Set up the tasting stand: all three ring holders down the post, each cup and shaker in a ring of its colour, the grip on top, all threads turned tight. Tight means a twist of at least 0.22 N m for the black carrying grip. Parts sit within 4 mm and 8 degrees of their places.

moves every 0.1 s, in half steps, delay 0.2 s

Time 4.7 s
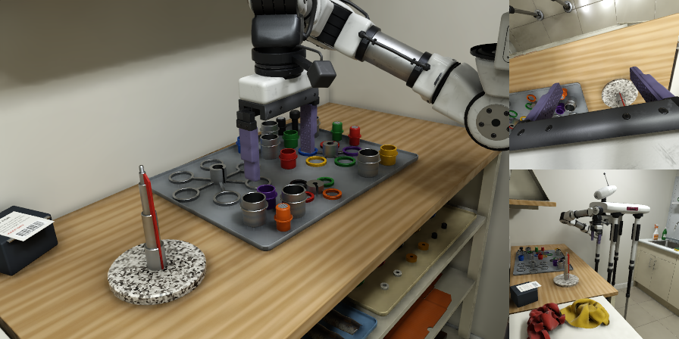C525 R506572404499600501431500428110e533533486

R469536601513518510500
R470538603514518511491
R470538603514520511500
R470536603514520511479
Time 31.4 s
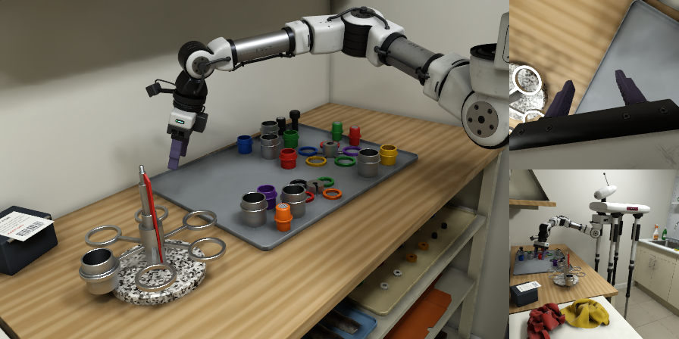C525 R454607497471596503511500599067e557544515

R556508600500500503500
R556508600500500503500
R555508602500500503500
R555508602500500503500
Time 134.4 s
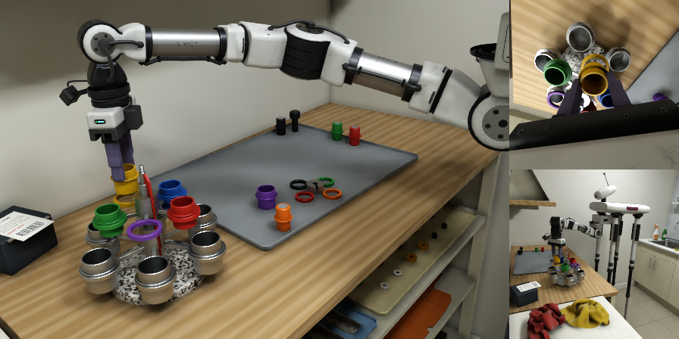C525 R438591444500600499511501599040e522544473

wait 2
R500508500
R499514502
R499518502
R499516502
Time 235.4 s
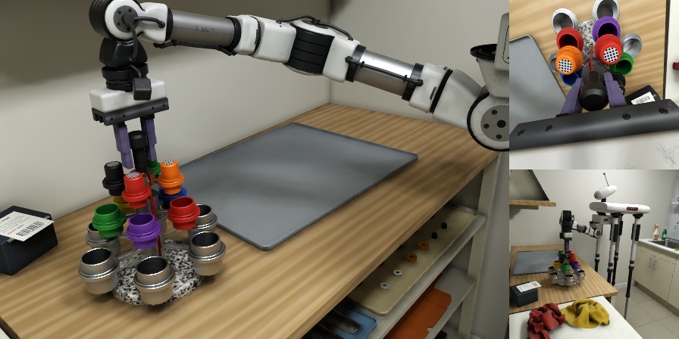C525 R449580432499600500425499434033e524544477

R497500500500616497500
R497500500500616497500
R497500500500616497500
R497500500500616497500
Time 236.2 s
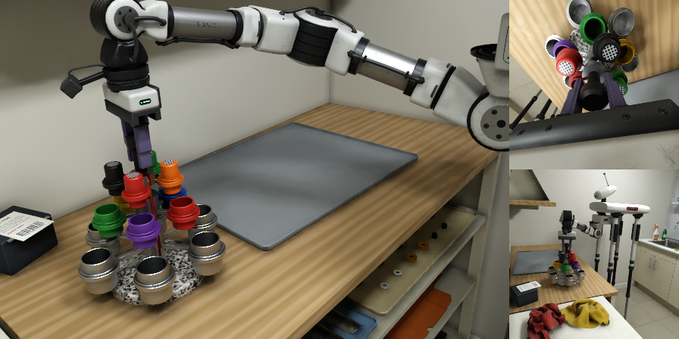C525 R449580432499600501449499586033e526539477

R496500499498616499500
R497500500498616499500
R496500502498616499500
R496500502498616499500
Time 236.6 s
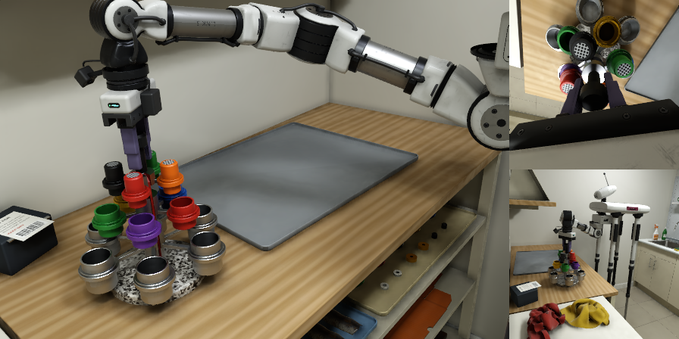C525 R449580432499600501529500596033e526538476

R496500502498616499500
R496500502498616499500
R496500502498616499500
R497500500498616499500
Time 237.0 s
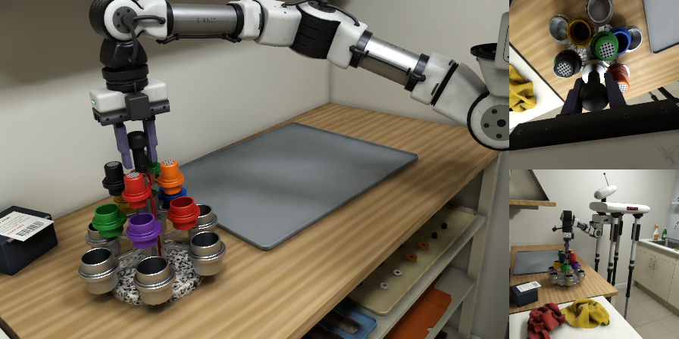C525 R449580432499600501590500543033e527535476

R497500500498616499500
R497500500498610499510
R499500502498570499508
R499500502498528499500
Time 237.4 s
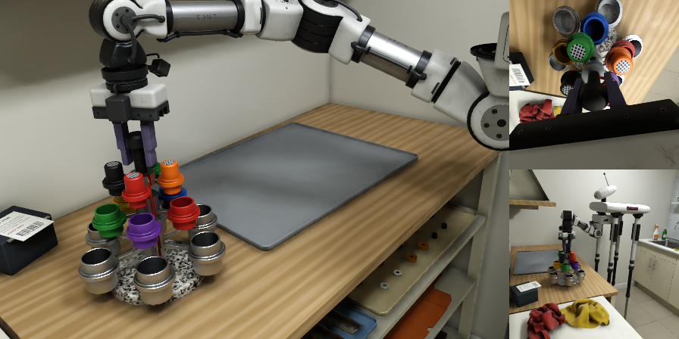C525 R449581432499600500593501462033e528532475

hold
R500500500498492499500
R501500498500454500500
R500498500500412500500
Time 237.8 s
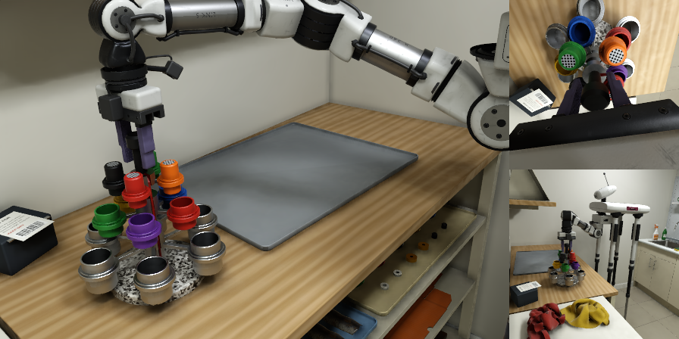C525 R448581432500600500576500435041e528530474

R500498500500390500500
R500500500499386502500
R500500500499386502500
R499500502499384502500
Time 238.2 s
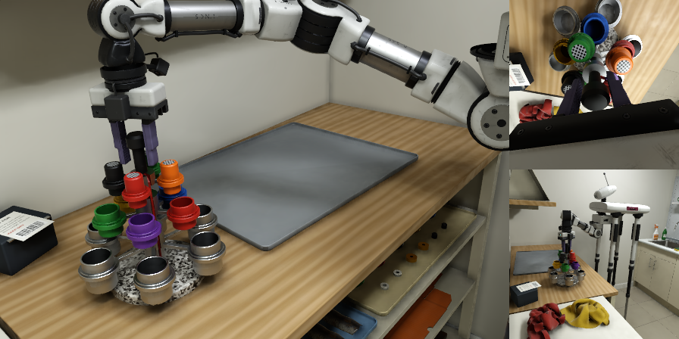C525 R448580432500600500598500482041e527533475

R500500500500384500500
R500500500500386500500
R500502500499386502500
R500500500499386502500
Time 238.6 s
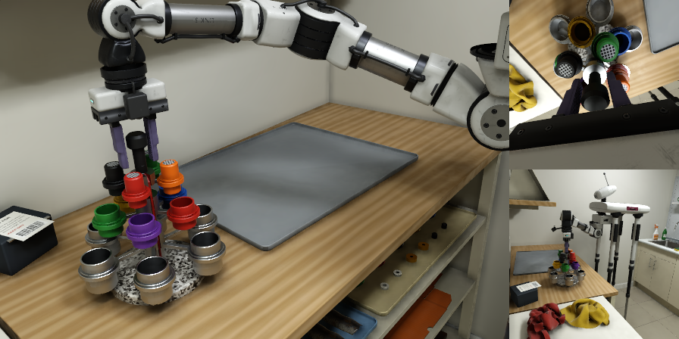C525 R448580432500600500579500561041e526536476

R500500500499386502500
R500500500499384502500
R500502500499384502500
R499500502499386502500
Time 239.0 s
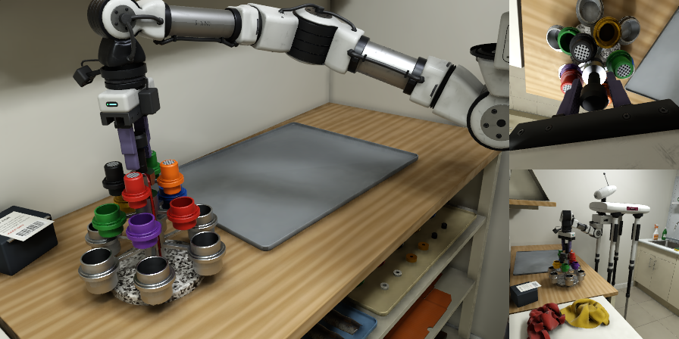C525 R448580432500600500509500600041e526538476

R500500500500386500500
R500500500502386501500
R500500500499384502500
R502500501499384502500
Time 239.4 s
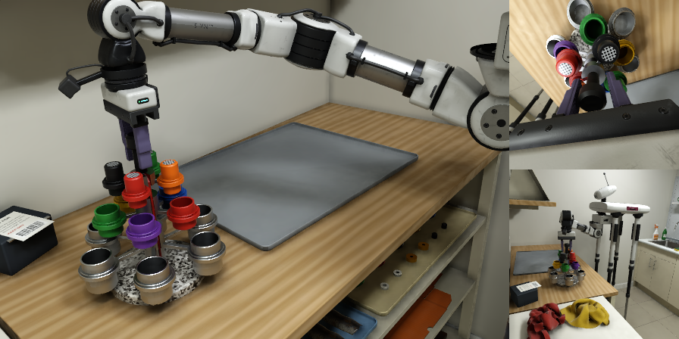C525 R448580432500600500433500574041e525541476

R502500501499386502500
R500500500500386500500
R499500502500386500500
R498500499499386502500
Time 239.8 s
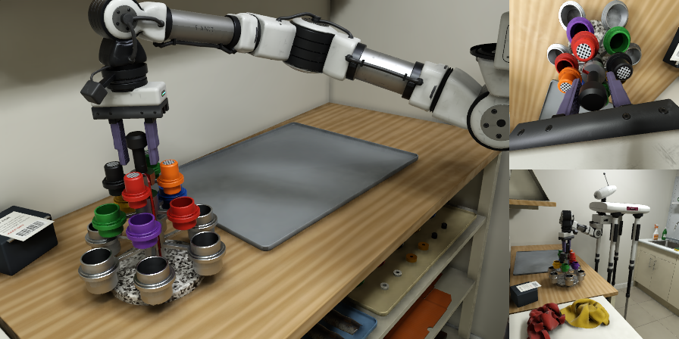C525 R449580432500600500400500500041e524543477

R500500500499384502500
R500500500500384500500
R500500500500386500500
R500500500499386502500
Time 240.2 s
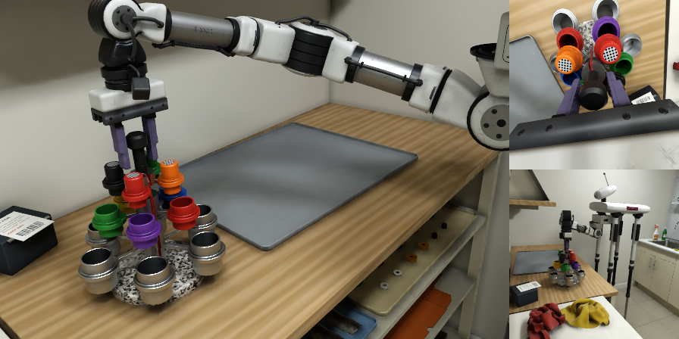C525 R448580432500600500432499426041e524544477

R500500500499386502500
R500500500500392500500
R500500500500430500500
hold
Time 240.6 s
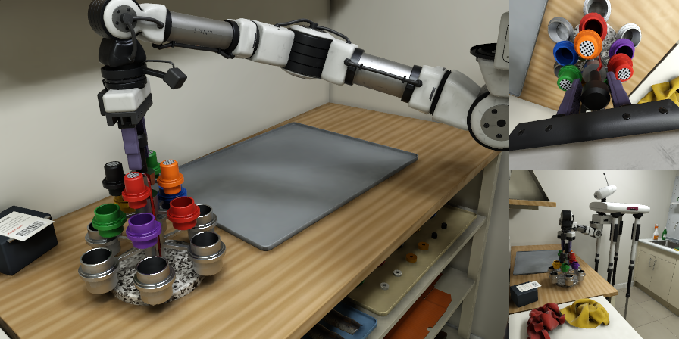C525 R448580432500600499508499400041e523546477

R500500500
R500500500500500500494
hold
R500500500
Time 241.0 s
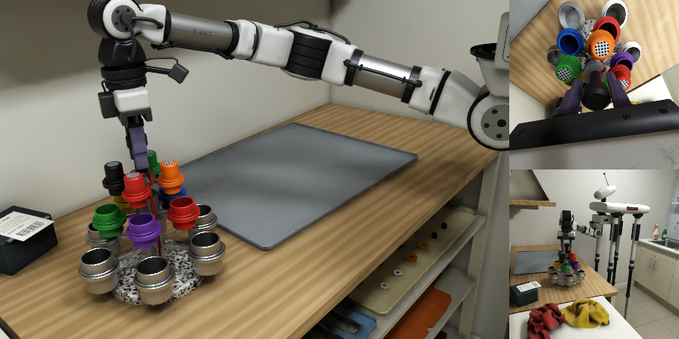C525 R448580432500600500538500408041e523546477

R500500500502500501494
hold
R499500504500502500494
hold
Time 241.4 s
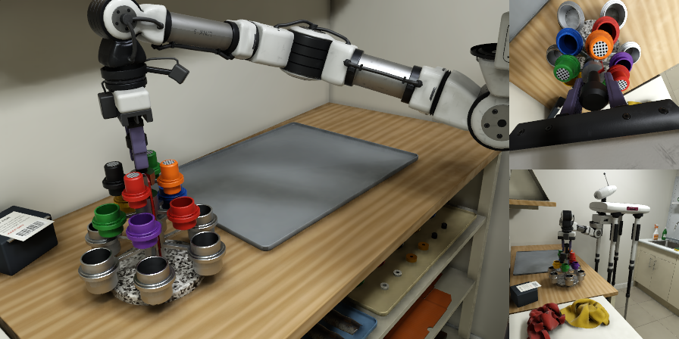C525 R449580432500600500539500408033e523546477

hold
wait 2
R499500504500546500500
R499500504500592500500
R499500504501614498500
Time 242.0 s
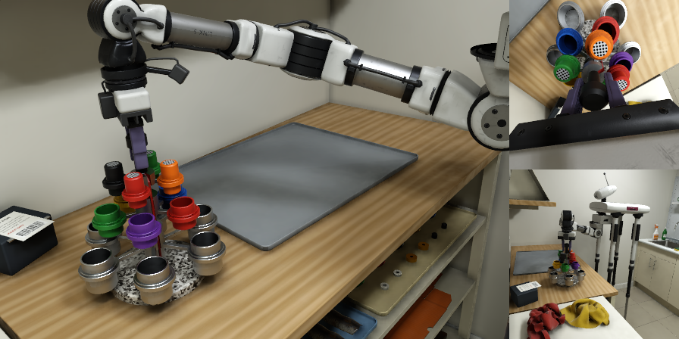C525 R449580432500600500538500408033e523546477

R500500503501616498500
R500500503501618498500
R499500502501618498500
R499500502500616497500
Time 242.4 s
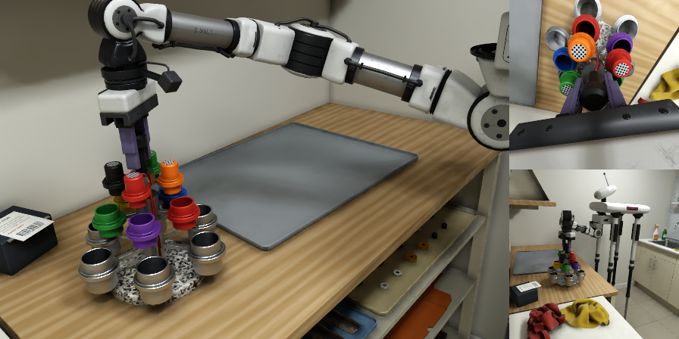C525 R449580432499600500468500405033e524545477

R499500502500614497500
R499500502500616497500
R499500502500616497500
R499500502500616497500
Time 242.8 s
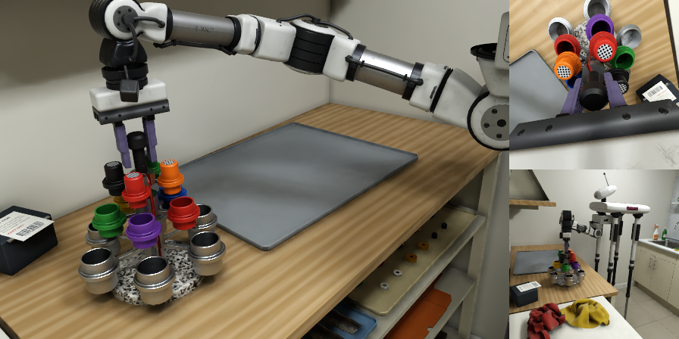C525 R449580432499600500408499460033e524543477

R497500500500616497500
R497500500500616497500
R497500500500616497500e498498493
R497500500500616497500
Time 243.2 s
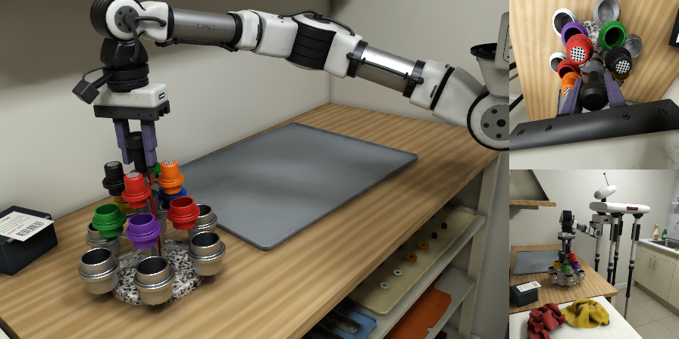C525 R449580432499600500409499541033e525541477

R497500500498616496500
R497500500498616496500
R497500500500616497500
R497500500498616499500
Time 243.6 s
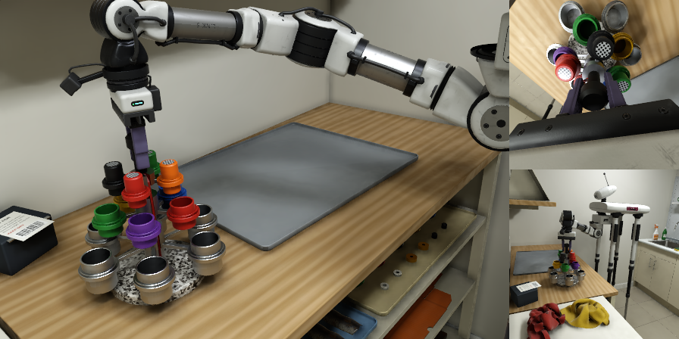C525 R449580432499600501469499595033e526540477

R497500500498616499500
R494500501498616499500
R496500502498616499500
R496500502498616499500
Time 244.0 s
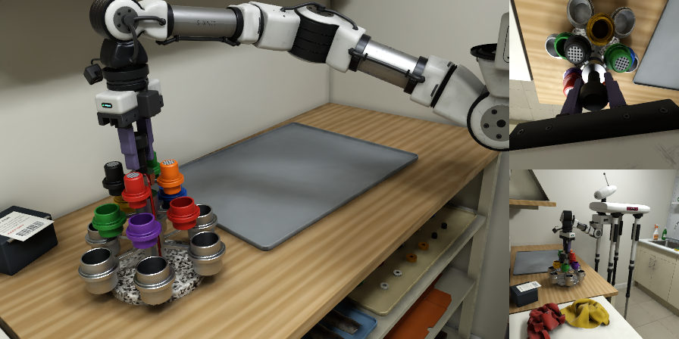C525 R449581432499600501549500587033e526537476

R496500502498616499500
R496500502498616499500
R496500502498616499500
R497500500498616499500
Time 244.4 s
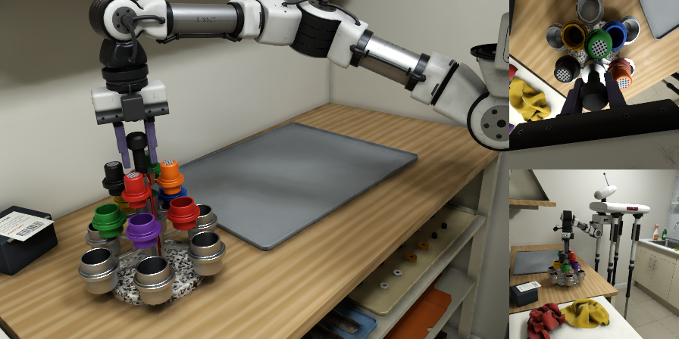C525 R449581432499600500597500523033e527534476

R499500502500608497510
R499500502498570499508
R499500502498528499500
hold
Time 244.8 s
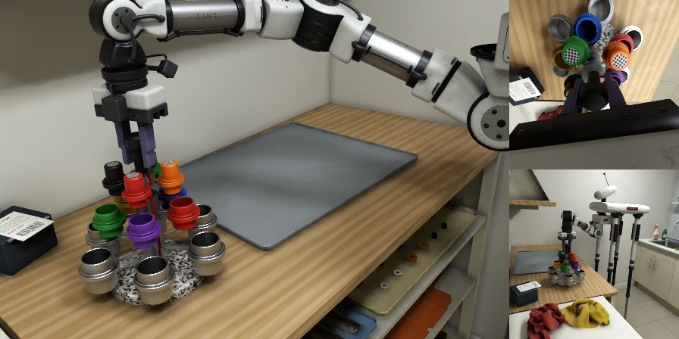C525 R449581432499600500584501445033e528531474

R500500500498492499500
R501500498500456500500
R500498500500418500500
R500498500500396500500
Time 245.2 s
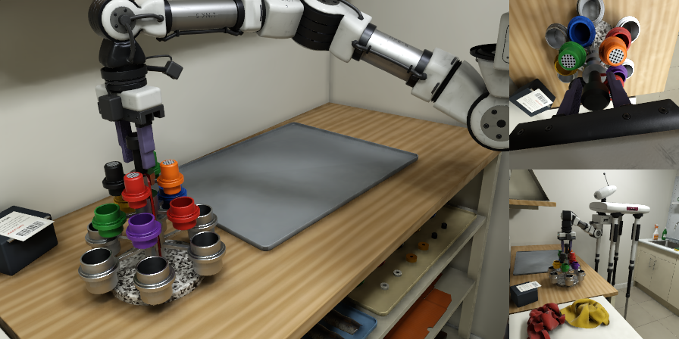C525 R448581432500600500577500437041e528531474

R500500500499392502500
R500500500499392502500
R500500500499392502500
R500500500500392500500
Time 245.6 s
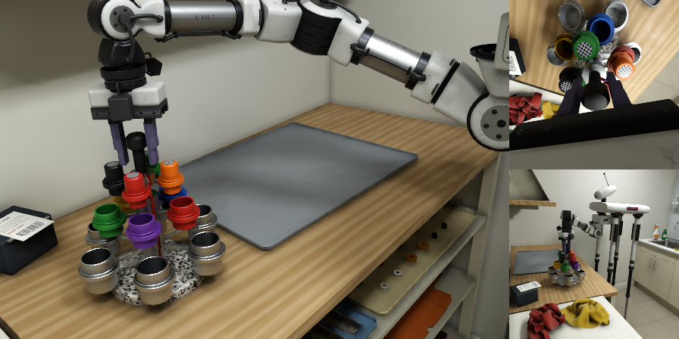C525 R448580432500600500600500498041e527533475

R499500502502392501500
R500500500499392502500
R500502500499392502500
R500500500500392500500
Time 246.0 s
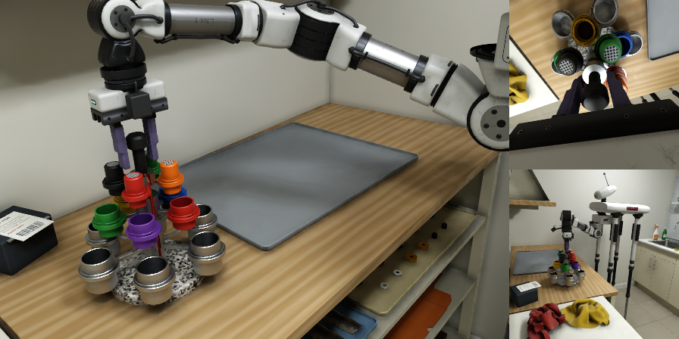C525 R448580432500600500572500569041e526536476

R500500500500394500500
R500500500499394502500
R500500503499392502500
R500500500499392502500
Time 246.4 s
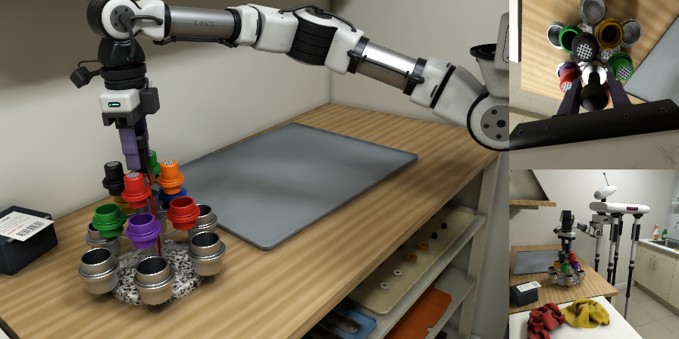C525 R448580432500600500503500600041e525539476

R500500500500400500500
R500500500500436500500
R500500500500474500500
hold
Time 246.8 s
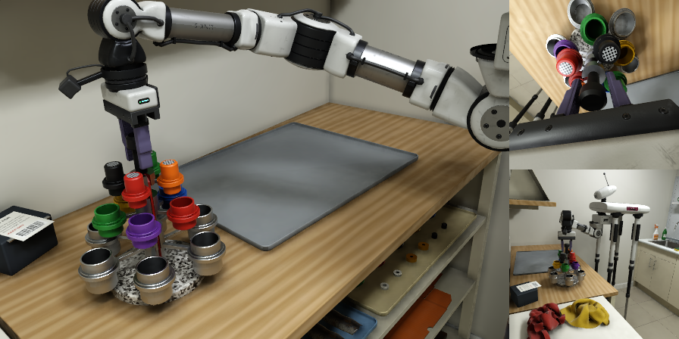C525 R448580432500600500440500580041e525541476

R500500500500500500494
hold
hold
R500500500
hold
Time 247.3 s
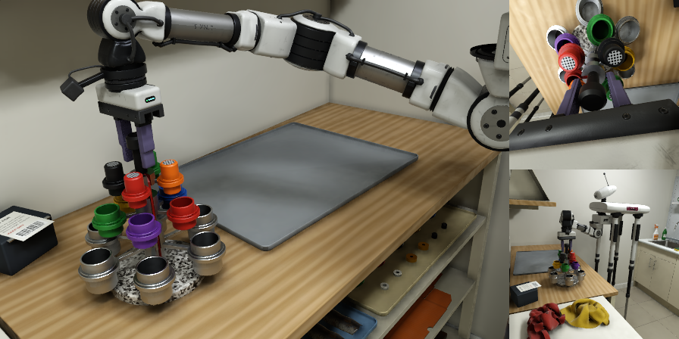C525 R448580432500600500425500566041e525541476

R499500502500500500494
hold
hold
R498500503500508500500
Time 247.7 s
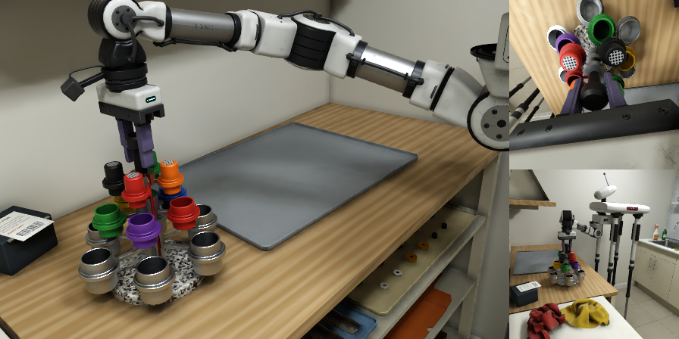C525 R449580432500600500425500566033e525541477

R498500503500542500494
R498500503500578500500
R498500503500596500500
R499500502501600498500
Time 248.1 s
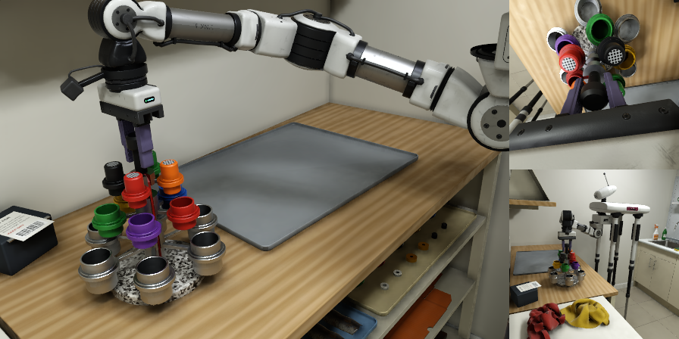C525 R449580432500600500428500570032e525541477

R499500502501602498500
R499500502501602498500
R499500502501602498500
R499500502501602498500
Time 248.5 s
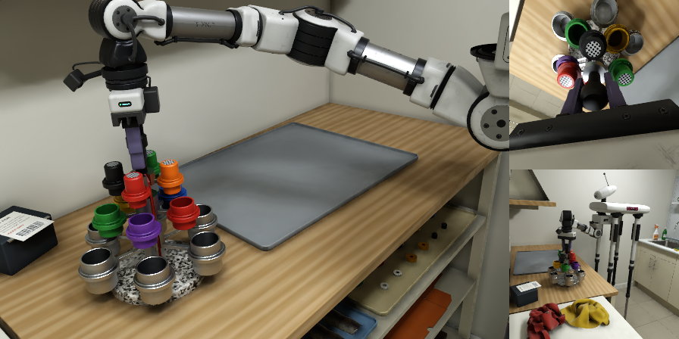C525 R449580432499600500497500600032e526539477

R499500502500600497500
R499500502500600497500
R497500500500602497500
R497500500500598497500
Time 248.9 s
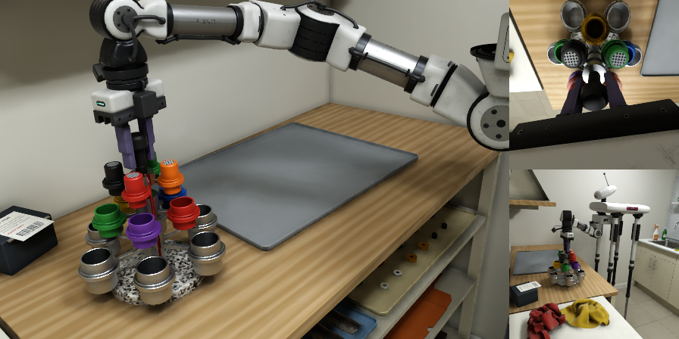C525 R449580432499600500563501577032e527536476

R497500500500580497500
R497500500500560497500
R497500500500550497500
R498500499500548497500
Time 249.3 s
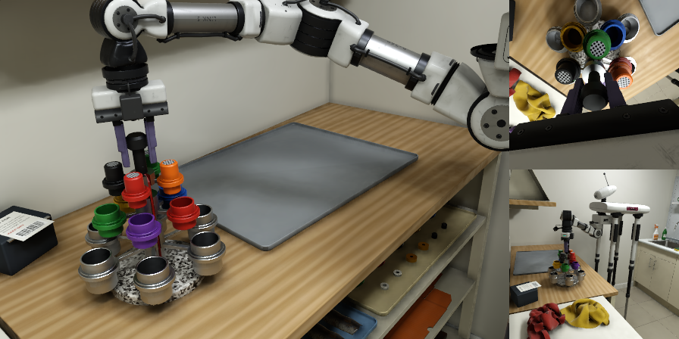C525 R449580432499600500596501527032e527534476

R498500499500548497500
R497500500500546497500
R497500500501532498500
hold
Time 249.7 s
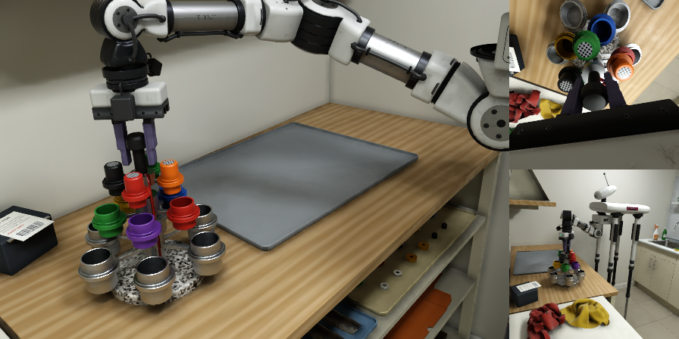C525 R449580432499600500600501493032e528533475

hold
R497500498
R497500498500504500514
hold
hold
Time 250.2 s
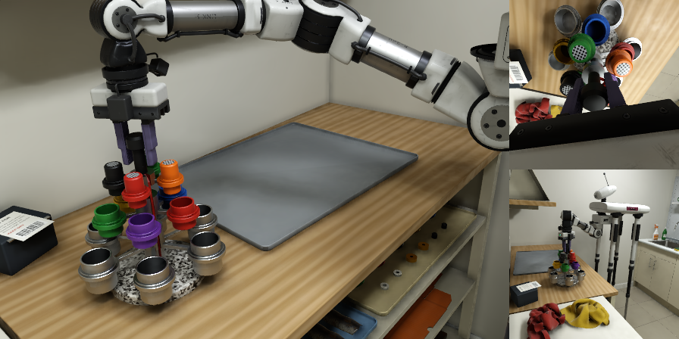C525 R449580432500600500597500476032e528532475

hold
hold
hold
R500496500
R502480501
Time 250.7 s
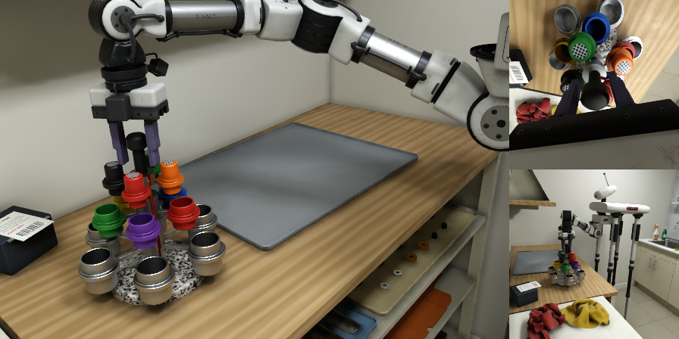C525 R448580432500600500597500475046e528532475

R500460500
R500442500
R504438495
R519450482
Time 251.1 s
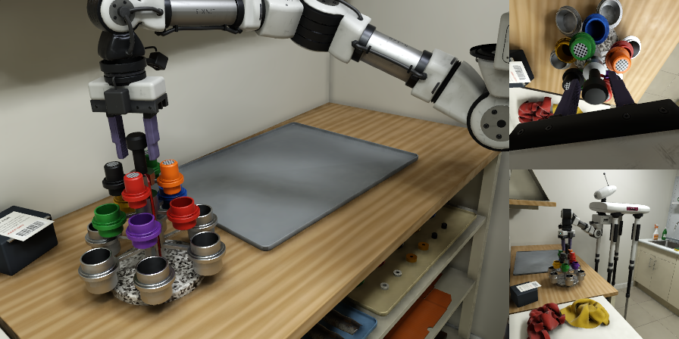C525 R448576432500600500597500475046e528531474

R537470466500498500509
R556478448e513488516
R571478436500500500530e511494519
R578478429
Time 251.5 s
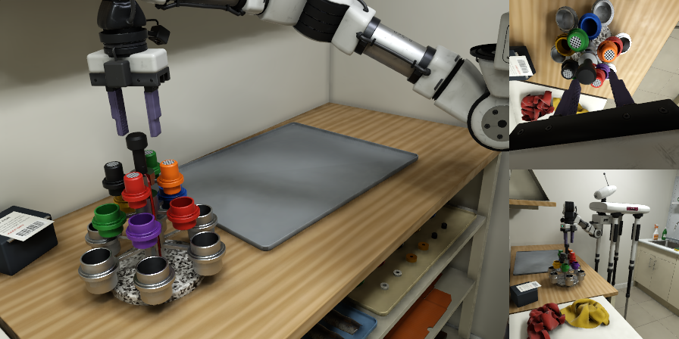C525 R452566428499600500597501475046e530526472

R580478428501500498512e510484503
R579478425e508486496
R577482428
R569492435e503492492
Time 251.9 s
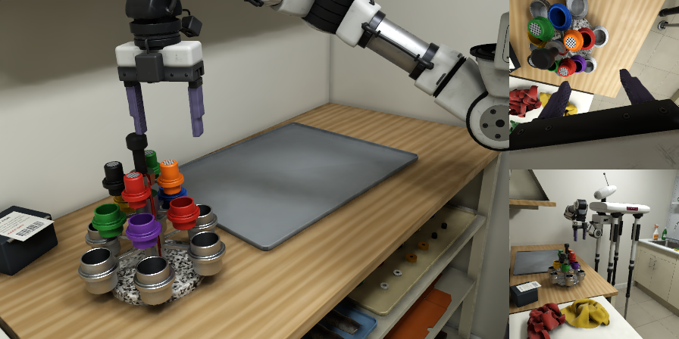C525 R468562414499600500597501475080e533523474

R559504445e491512495
R540518463498500499500e486522502
R520524480
R507518495
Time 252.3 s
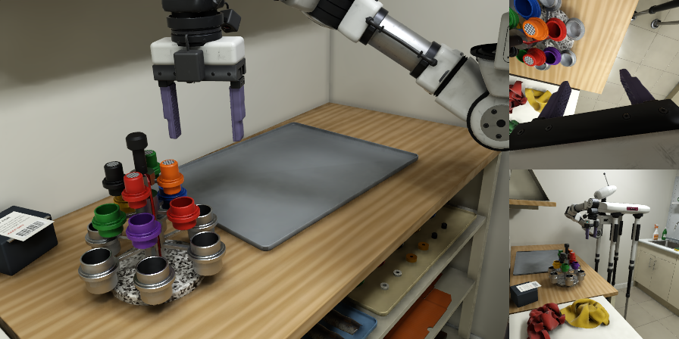C525 R482560401499600500597501475080e533522473

hold
hold
R500500500
hold
